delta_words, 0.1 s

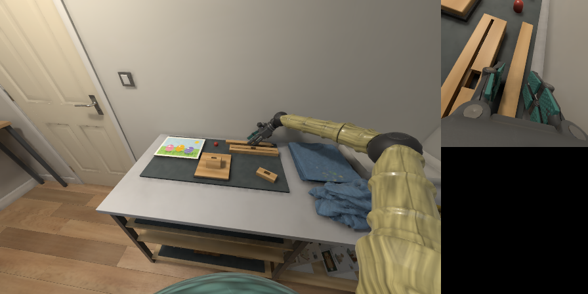R 209 567 820, -65 75 9, 13 -1 99, 48. Base. Camera 1409, 0 60 80, 100 0 0

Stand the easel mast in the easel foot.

R right 1 near 1 close 40 B500500500
